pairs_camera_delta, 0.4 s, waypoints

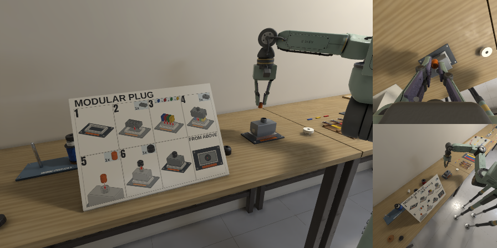R 321 -102 833, 5 92 39, 97 5 -24, 16. Base. Camera 390, -5 -92 -38

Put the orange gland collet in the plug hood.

position x=+3 y=+36 z=-37 rotation rx=-0.7 ry=-1.4 rz=-0.4 grip=-2 | base forward=+0 left=+0 turn_left=+0.0
